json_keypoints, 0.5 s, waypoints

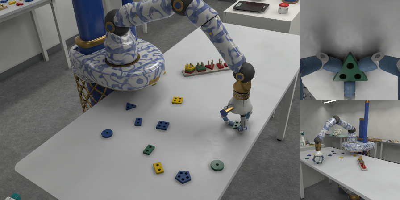R 595 145 -2, 0 0 -100, -80 59 0, 27, tips 0 -21 131, 19 11 131, -19 10 131. Base. Camera 1133 -716 833, -64 51 -57, 66 75 -7
{"arm": {"points": [594.8, 144.5, 117.6, 613.4, 130.6, -2.4, 575.6, 158.5, -2.3], "thumb": [0.0, -21.1, 130.6], "index": [19.2, 10.5, 130.7], "middle": [-19.0, 10.2, 130.7]}, "base": [0.0, 0.0, 0.000]}

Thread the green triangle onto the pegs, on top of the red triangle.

{"arm": {"points": [591.4, 146.6, 144.5, 603.9, 137.1, 24.5, 578.3, 156.2, 24.6], "thumb": [0.0, -15.9, 128.2], "index": [10.9, 6.2, 126.0], "middle": [-10.5, 6.1, 126.0]}, "base": [-0.1, 0.0, 0.000]}
